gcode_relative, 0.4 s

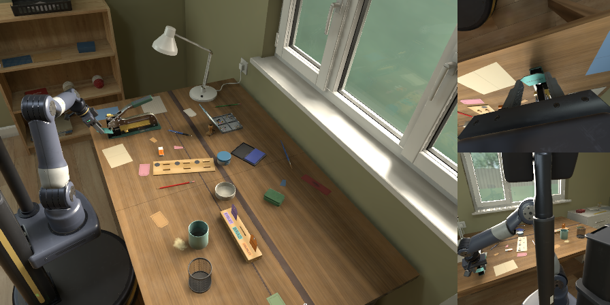R 371 314 822, 42 -9 -90, 19 98 -2, 47. Base. Camera -30 -1145 1929, 49 57 -66, 79 -62 5

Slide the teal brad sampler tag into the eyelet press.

G91 G1 X1.4 Y0.2 Z1.8 A0.3 B2.7 C0.1 S36.9
